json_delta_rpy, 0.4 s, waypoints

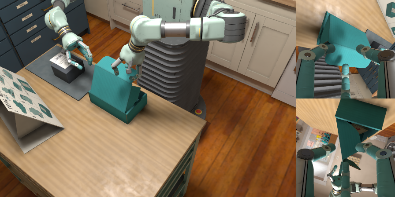R 502 -161 181, 17 82 -55, -95 28 14, 50, tips 0 -33 147, 29 17 147, -29 17 147. L 504 74 260, 10 -33 -94, 83 -49 26, 52, tips 0 34 147, 29 -17 147, -29 -17 147. Base. Camera 1082 609 1031, -51 -38 -77, -58 81 -1

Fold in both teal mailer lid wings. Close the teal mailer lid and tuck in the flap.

{"right": {"position": {"x": -0.5, "y": -0.5, "z": -0.1}, "rotation": {"roll": -0.1, "pitch": 0.0, "yaw": 0.0}, "thumb": {"thumb_x": 0.0, "thumb_y": 0.1, "thumb_z": 0.0}, "index": {"index_x": -0.3, "index_y": 0.5, "index_z": 0.5}, "middle": {"middle_x": 0.0, "middle_y": -0.1, "middle_z": 0.1}}, "left": {"position": {"x": -0.9, "y": -62.2, "z": -13.2}, "rotation": {"roll": 18.9, "pitch": -0.7, "yaw": -22.2}, "grip": 0.37, "thumb": {"thumb_x": 0.0, "thumb_y": 0.1, "thumb_z": 0.0}, "index": {"index_x": 0.1, "index_y": 0.0, "index_z": 0.0}, "middle": {"middle_x": 0.0, "middle_y": -0.1, "middle_z": -0.1}}}
